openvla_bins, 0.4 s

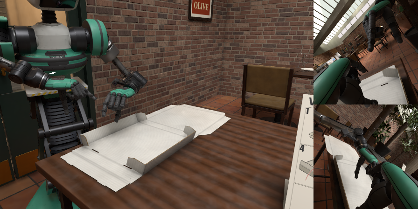R -286 0 840, 42 84 35, 88 -48 7, 70, tips 15 -12 123, 15 103 125, 6 44 74, -10 40 66, -21 39 59. L -174 44 847, -23 95 -22, 35 29 89, 49, tips 15 -3 124, 15 -90 126, 6 -44 74, -10 -40 66, -21 -39 59. Base. Camera 1182, 0 -95 -30

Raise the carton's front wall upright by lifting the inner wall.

129 135 123 127 124 134 171 128 132 130 128 121 130 128 128 128 128 128 128 128 128 128 133 124 124 128 118 125 129 128 128 128 128 128 128 128 128 128 128 128 128 128 128 128 128 128 128
